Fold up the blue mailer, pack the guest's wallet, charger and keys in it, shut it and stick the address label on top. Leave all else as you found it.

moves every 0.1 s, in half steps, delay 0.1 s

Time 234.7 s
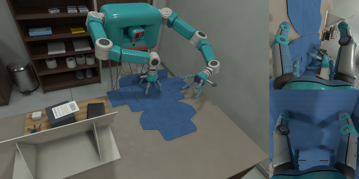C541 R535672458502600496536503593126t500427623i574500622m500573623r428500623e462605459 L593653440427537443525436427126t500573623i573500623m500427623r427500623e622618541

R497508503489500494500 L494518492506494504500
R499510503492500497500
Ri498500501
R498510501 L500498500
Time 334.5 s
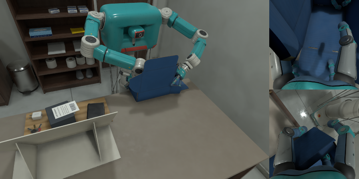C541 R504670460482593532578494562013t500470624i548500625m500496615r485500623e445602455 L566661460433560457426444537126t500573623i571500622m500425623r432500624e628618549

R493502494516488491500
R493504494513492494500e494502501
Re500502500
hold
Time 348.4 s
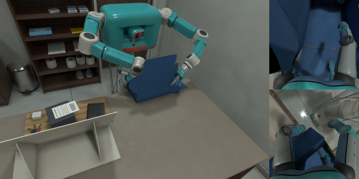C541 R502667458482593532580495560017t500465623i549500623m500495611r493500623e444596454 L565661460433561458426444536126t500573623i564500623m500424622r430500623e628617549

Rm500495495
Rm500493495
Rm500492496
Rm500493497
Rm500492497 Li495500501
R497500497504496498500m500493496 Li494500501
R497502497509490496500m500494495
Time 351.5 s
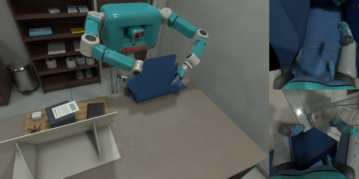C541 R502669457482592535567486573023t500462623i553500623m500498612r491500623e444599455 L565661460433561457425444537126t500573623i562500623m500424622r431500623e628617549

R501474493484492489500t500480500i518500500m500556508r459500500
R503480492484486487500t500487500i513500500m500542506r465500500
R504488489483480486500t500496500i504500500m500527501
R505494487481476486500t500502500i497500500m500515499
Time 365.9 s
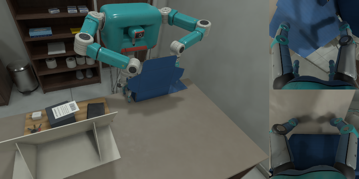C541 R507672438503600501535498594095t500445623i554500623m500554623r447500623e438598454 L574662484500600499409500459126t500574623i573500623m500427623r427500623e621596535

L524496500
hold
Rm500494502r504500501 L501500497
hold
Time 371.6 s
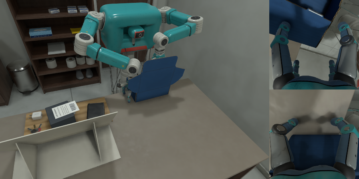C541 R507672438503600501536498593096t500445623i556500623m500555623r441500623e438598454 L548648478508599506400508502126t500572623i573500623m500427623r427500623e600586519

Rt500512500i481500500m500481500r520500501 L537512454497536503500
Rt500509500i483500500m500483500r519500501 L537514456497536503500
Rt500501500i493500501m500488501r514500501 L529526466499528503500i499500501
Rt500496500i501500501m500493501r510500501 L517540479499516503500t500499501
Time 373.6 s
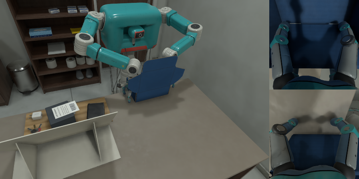C541 R507672438503600501536498593094t500445623i554500623m500553623r445500623e438598454 L558666465500600499407500536125t500573622i573500623m500435623r435500624e603598520

Rm500510500 L503508497m500505500r505500500
L503508497
L503508497i498500500m500504500r504500500
Rm500511500r501500500 L502508495m500505500r504500500
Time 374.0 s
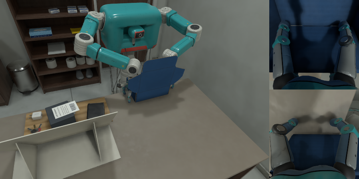C541 R507672438503600501535498593094t500445623i554500623m500553623r445500623e438598454 L558667465500600499407500536121t500574623i575500623m500440623r440500623e603599520

Lm500505500r505500500
Ri498500501 L501504497m500505500
Rm500511500 Lm500505500r505500500
Ri499500501 Lm500505500r505500500
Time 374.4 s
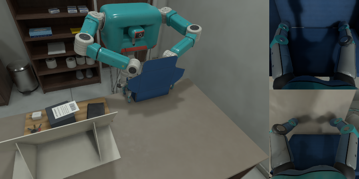C541 R507672438503600502536497593095t500445623i554500623m500554623r445500623e438598454 L559669464500600499407500536115t500574623i574500622m500445623r445500623e602600520

Rm500512500 Lm500505500r505500500
Lt500499500m500505500r505500500
Lm500505500r505500500
Ri500500501 Lm500505500r505500500
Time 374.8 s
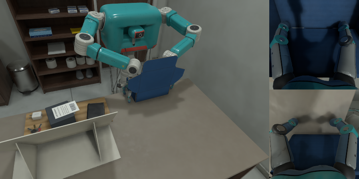C541 R507672438503600502536498593095t500445623i553500623m500554623r445500623e438598454 L559669464500600499407500536109t500574623i574500622m500451623r450500623e602600520

Ri500500501m500513499r502500501 Lm500505500r505500500
Ri501500500 Lm500505500r505500500
Lm500505500r505500500
Lm500505500r505500500
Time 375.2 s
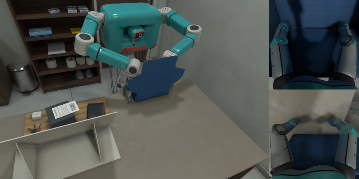C541 R507672438502600501536498593096t500445623i553500624m500555623r445500623e438598454 L559669464500600499407500536104t500574623i574500622m500457623r456500623e602600520

Lm500505500r505500500
Rm500503500 Lm500505500r505500500
Ri502500501m500499500 Lm500505500r505500500
Rm500497501r503500502 Lm500505500r505500500
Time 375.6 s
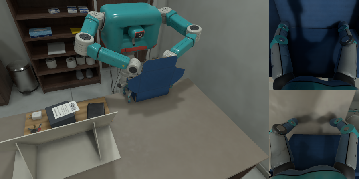C541 R507672438502600500536499593106t500445623i554500623m500565623r444500623e438598454 L559669464500600499407500536098t500574623i574500622m500462623r462500623e602600520

Rm500495501 Lm500505500r505500500
Rm500493501 Lm500505500r505500500
Rm500491501 Lm500505500r505500500
Ri503500501m500489501 Lm500505500r505500500
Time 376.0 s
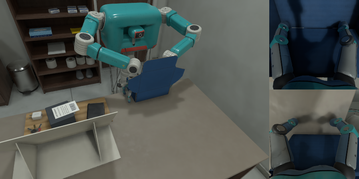C541 R507672438502600499536500593105t500445623i554500623m500564622r445500623e438597454 L559669464500600499407500536092t500574623i574500622m500468623r467500623e602600520

Rm500488501r503500502 Lm500505500r505500500
Rm500487501 Lm500505500r505500500
Rm500488501 Lm500505500r505500500
Ri503500500m500488501r503500501 Lm500505500r505500500
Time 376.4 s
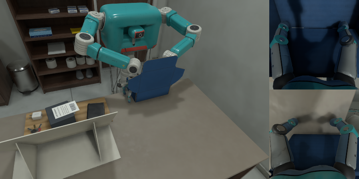C541 R507672438502600499536500593100t500445623i554500623m500559622r445500623e438597454 L559669464500600499407500536087t500574623i574500622m500474623r473500623e602600520

L500498500m500505500r505500500
Ri504500500m500489501 Lm500505500r505500500
Rm500488501 L501496497m500505500r506500500
L501496497m500505500r506500500
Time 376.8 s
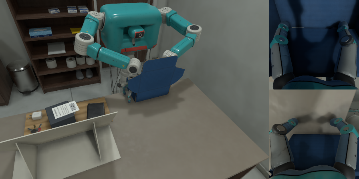C541 R507672438502600500536499593099t500445623i554500623m500557622r445500623e438597454 L559669464500600499407500536081t500574623i574500622m500479623r479500623e603600520

Rm500488501r503500501 L499496498m500506500r506500500
Rm500488502 Lm500506500r506500500
Rm500487502 L500496500m500506500r506500500
Ri504500500 Lm500506500r506500500
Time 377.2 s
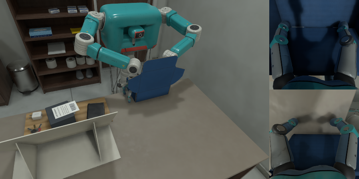C541 R507672438502600500536499593097t500445623i554500623m500556622r445500623e438597454 L559668464500600499407501536075t500574623i574500622m500485624r485500624e602599520

Lm500506500r506500500
Rm500487502 Lm500506499r507500499
Ri504500500m500486502 Lm500507499r507500499
Lt500488502i490500504m500507496r508500496
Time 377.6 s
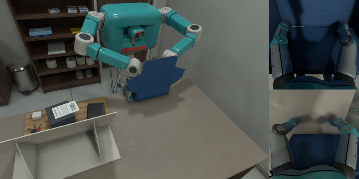C541 R507672438503600500536499593097t500445623i554500623m500556623r445500623e438598454 L559668464500600499407501536069t500574623i574500622m500491624r491500624e603599520

Lt500474503i471500506m500521485r521500485
Lt500464501i453500504m500532472r532500471
Rm500485501 Lt500467498i452500498m500534468r534500467
L495498498t500478496i463500494m500534469r534500469
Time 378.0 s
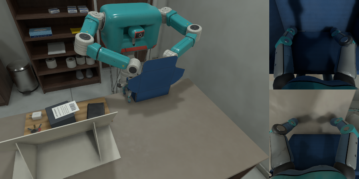C541 R507672438503600501536498593097t500445623i555500623m500556623r445500623e438598454 L559668464500600499407501536042t500550626i552500628m500495622r495500622e603599520

Lt500477494i463500488m500544469r545500468
Lm500544469
Lt500490497i476500491m500545465r546500464
Rr504500501 L496502500t500496499i485500495m500546459r547500458
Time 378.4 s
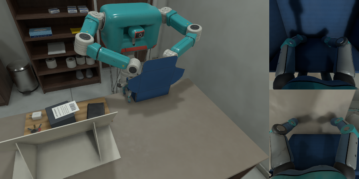C541 R507672438503600501536498593097t500445623i556500623m500555623r445500623e438598454 L559667464500600499407501536020t500530622i529500624m500496627r495500627e603599520

Lt500499500m500546458
Ri502500500m500485502
L493502499t500498499
hold
Rm500484501 L492502497
Ri501500500 L490502498
hold
Lt500499500i486500495
L488500497
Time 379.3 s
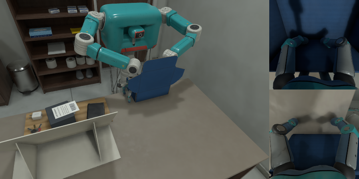C541 R507672438503600501536498593096t500445623i556500623m500555623r445500623e438598454 L559667464501600499407501535019t500528621i527500624m500496627r495500627e602599520

Ri500500501
Ri500500501
Ri499500500
hold
Li486501495
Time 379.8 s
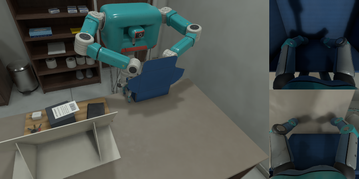C541 R507672438503600501536498593095t500445623i556500623m500554623r445500623e438598454 L559667464501600500406501535019t500529621i527500624m500496627r495500627e602599519

Rm500486502 Li486501495
L489500496i486501495
Li486501494
Rm500487502 L487500495i486501494
Ri498500501 L487498495i486501494
Li487501495
Rr505500501 L484498494i487501495
Ri498500500 Li487501495
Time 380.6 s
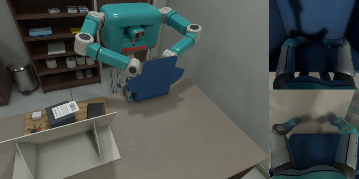C541 R507672438503600502536497593095t500445623i556500623m500554623r445500623e438598454 L559667464501600500406501535019t500528621i526500623m500496627r495500627e602599519

Rm500488501 Lt500498499i489500497
Ri498500500
Rm500490501
hold
Rm500491502 Li489500496
hold
Rm500492502 L484496494
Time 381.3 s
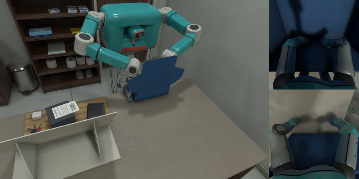C541 R507672438503600501536498593094t500445623i555500623m500553623r445500623e438598454 L558667464502600500406502535018t500527621i526500623m500496627r495500627e601599519

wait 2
Rm500493502 L482496493
hold
Rm500494502 L482494493
Rr504500501
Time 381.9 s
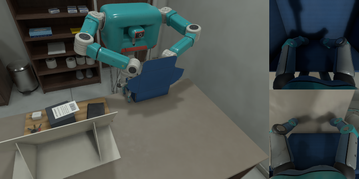C541 R507672438503600502536498593093t500445623i554500623m500552623r446500623e438598454 L558667464502600500406502535018t500527621i526500623m500496627r495500627e601599519

Rm500495502
Rm500496502
hold
Rm500497502
hold
Rm500498502 L487494495
L489492496
Ri500500499m500499501 L495490498i489499496
Ri500500499m500500501r503500501 L499490498i489499496
Ri501500500 L502490499t500483492i477500485m500547457r547500457
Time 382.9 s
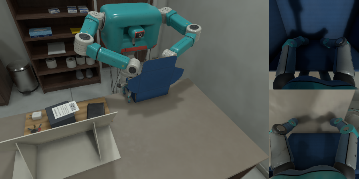C541 R507672438503600502535497594093t500445623i554500623m500552623r446500623e438598454 L558667464501600500407501535018t500527621i525500623m500496627r496500627e602599519

Rm500501502 L506490499
L506492499i481500487
Lt500490495i482500489
Rm500501502
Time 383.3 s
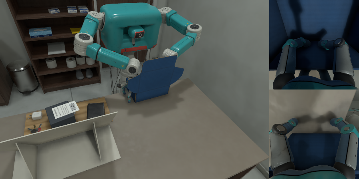C541 R507672438504600502535497594094t500445623i555500623m500553623r446500623e438598454 L558666464500600500407500536012t500521618i521500620m500496627r496500627e603598520

Rm500502501
Lt500498502i491500499m500538472r538500472
Lt500491503i493500501m500503499r503500499
Lt500490502m500493502r493500502
Rm500503501r502500501 Lm500493502r493500502
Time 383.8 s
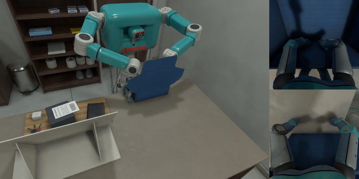C541 R507672438503600501535498594094t500445623i555500623m500553623r446500623e438598454 L558666464500600500407500536013t500521623i521500623m500494628r494500628e603598520

Ri500500501 Lt500491499m500493502r493500502
Li493500499m500493502r493500502
Rm500504501 Lt500492499i494499500m500493502r493500502
hold
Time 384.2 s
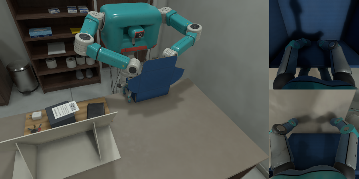C541 R507672438503600501535498594094t500445623i555500623m500553623r446500623e438598454 L558665464499600499407500536016t500518625i519500624m500488630r488500630e603598520

hold
Rm500505501 L511502500
Ri499500500
hold
Rm500506501
hold
Rr501500501 L511506500
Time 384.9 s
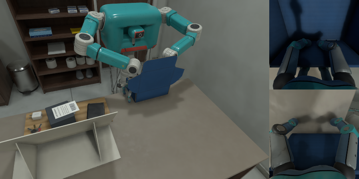C541 R507672438503600501535498594094t500445623i555500623m500553623r446500623e438598454 L558665464499600499407500536020t500518626i518500625m500484631r484500631e603598520

L511512500
Rm500507501 L512516502
L512518502
Rm500507500 L512520502
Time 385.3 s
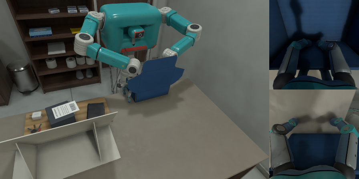C541 R507672438503600501535498594094t500445623i555500623m500553623r446500623e438598454 L558666464499600499407500536019t500516625i517500624m500484631r484500631e603598520

Rm500508500 L512522503
L512518503
L514514503
L514512503
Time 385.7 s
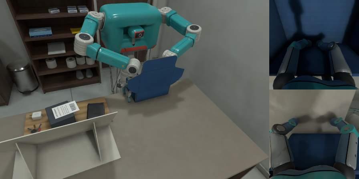C541 R507672438503600501535498593095t500445623i555500623m500554623r445500623e438598454 L558668464499600498407500536018t500516625i517500624m500484631r484500631e602600520

Rm500509500
hold
Rr501500500
hold
Rm500509499
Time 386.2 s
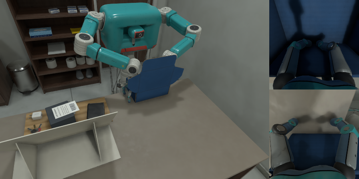C541 R507672438503600501536498593096t500445623i555500623m500555623r445500623e438598454 L558669464499600499407500536018t500516625i517500624m500484631r484500631e602600520

Lt500496499m500494501r494500501
L510506502t500499500i499500500m500498501r498500501
Ri499500501m500506500 L507504501t500501500i501500500m500500499r500500499
L505500502t500502500i502500500m500499498r499500498
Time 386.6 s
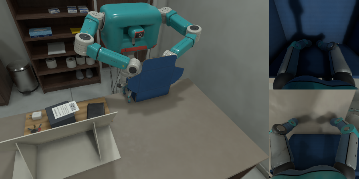C541 R507672438503600501536498593098t500445623i555500623m500557623r445500623e438598454 L558669464499600499407500536020t500516625i517500624m500482631r482500631e603600520

Rm500505500r502500501 L503496501t500503500i503500500m500497498r497500498
L500494500t500504499i504500499m500494498r494500498
Rm500504501 L497490499t500509498i510500499m500487496r487500496
L496486500t500516497i518500498m500484495r484500495
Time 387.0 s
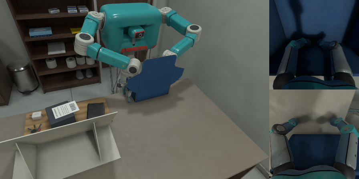C541 R507672438502600501536498593098t500445623i555500623m500557623r445500623e438598454 L558668464500600499407500536026t500521625i521500624m500481628r481500628e602600520

L496482502t500520498i522500499m500480496r481500496
Rm500503501r502500502 L497478503t500522500i525500500m500478498r478500498
L497474503t500523500i526500500m500476499r476500499
Rm500502501r503500502 L499470503t500525500i527500500m500475499r474500499
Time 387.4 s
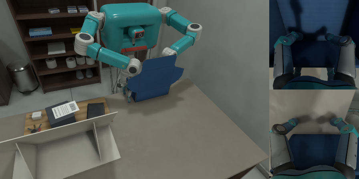C541 R507672438503600501536498593098t500445623i555500623m500557623r445500623e438598454 L557664465500600499407500536073t500545624i546500624m500458624r459500624e603598520

L501466506t500525499i523500499m500474499r473500499
L506446515t500516499i514500499m500480499r480500499
Rm500501501r503500501 L517426523
L541430530493500509500m500496500
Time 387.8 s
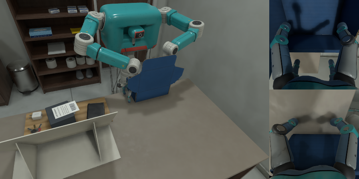C541 R507672438503600501536498593098t500445623i555500623m500557623r445500623e438598454 L558654468500600499407501536126t500572623i572500623m500429623r429500623e605593521

L563450536485502520500e590476572
Rm500500501e509506500 L585472542477502527500
L594486540473502533500
L599494533471504534500
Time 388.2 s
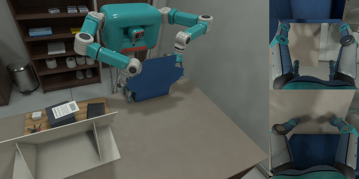C541 R507672438503600501536498593098t500445623i555500623m500556623r445500623e438597454 L572645476485598486408491537126t500573623i573500623m500427623r427500623e622587536

Rm500499500 L593496519473504529500
Rr503500500 L580496478483502521500
L562498436493500509500
Rm500498501 L523500418
